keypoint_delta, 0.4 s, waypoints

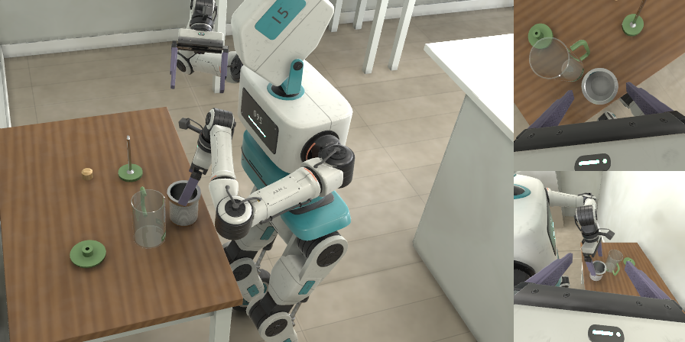R -81 1054 1534, 1 53 -85, -100 -6 -5, 128. L -90 1284 1367, -31 95 4, 14 1 99, 128. Base. Camera 2244, 6 66 75, 100 -8 0

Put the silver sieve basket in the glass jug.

R500500500 L488533502498498503499501503 B500500500
